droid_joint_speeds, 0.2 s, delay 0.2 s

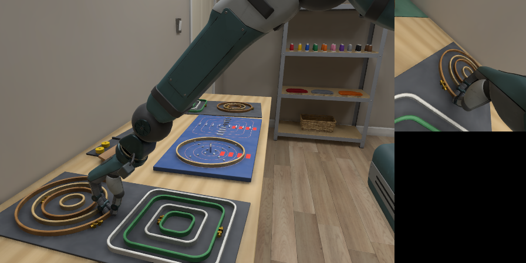R joints -83 60 77 6 0, 123 686 19, 0 -2 -100, 12 99 -2, 0, tips 15 38 124, 21 53 125, 4 54 125. Torso joints 649. Base. Camera -365 361 400, 91 24 -34, 25 -97 0

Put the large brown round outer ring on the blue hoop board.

[0.01, -0.28, 0.22, -0.12, -0.01, 1.00, 0.000, 0.000, 0.000, 0.000, 0.000, 0.000, 0.000, 0.000, 0.000, 0.000, 0.000, 0.000, 0.00]
